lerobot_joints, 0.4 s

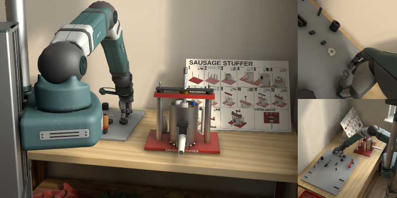R joints -68 67 73 3 0, 311 652 857, 0 0 -100, 38 92 0, 19, tips 17 23 106, 17 70 107, 6 43 74. Torso joints 730. Base. Camera 63 -1047 1391, 19 95 -25, 98 -20 1
{"j1.pos": -67.7, "j2.pos": 67.1, "j3.pos": 72.7, "j4.pos": 3.1, "j5.pos": 0.3, "grip.pos": 20, "thumb_x.pos": 16.9, "thumb_y.pos": 22.9, "thumb_z.pos": 106.0, "index_x.pos": 17.0, "index_y.pos": 70.1, "index_z.pos": 106.8, "middle_x.pos": 6.5, "middle_y.pos": 43.4, "middle_z.pos": 74.2, "t1.pos": 730.1, "forward.pos": 0.0, "left.pos": 0.0, "turn_left.pos": 0.0}

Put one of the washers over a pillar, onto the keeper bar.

{"j1.pos": -67.8, "j2.pos": 67.1, "j3.pos": 72.9, "j4.pos": 3.0, "j5.pos": 0.3, "grip.pos": 12, "thumb_x.pos": 16.9, "thumb_y.pos": 27.9, "thumb_z.pos": 106.0, "index_x.pos": 17.5, "index_y.pos": 64.8, "index_z.pos": 107.6, "middle_x.pos": 6.2, "middle_y.pos": 43.4, "middle_z.pos": 73.6, "t1.pos": 729.8, "forward.pos": 0.0, "left.pos": 0.0, "turn_left.pos": 0.0}
